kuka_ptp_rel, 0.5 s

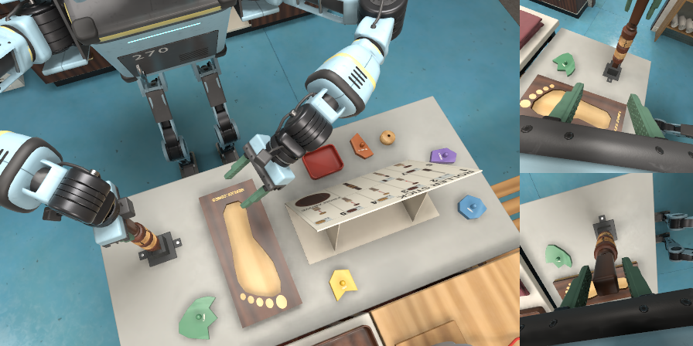R joints 143 35 -113 91 -68 85 -40, 540 -207 295, -1 -1 -100, -100 0 1, 46. L joints 131 40 -104 99 -52 40 -38, 545 45 303, 13 -75 -64, -99 -17 0, 66. Torso joints 411. Base. Camera 804 3 1052, -35 12 -93, 34 94 0

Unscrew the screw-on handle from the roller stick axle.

R: PTP_REL {A1 -0.41, A2 0.07, A3 -0.13, A4 0.13, A5 -0.36, A6 -0.39, A7 0.05}
R: GRIP(15.0)
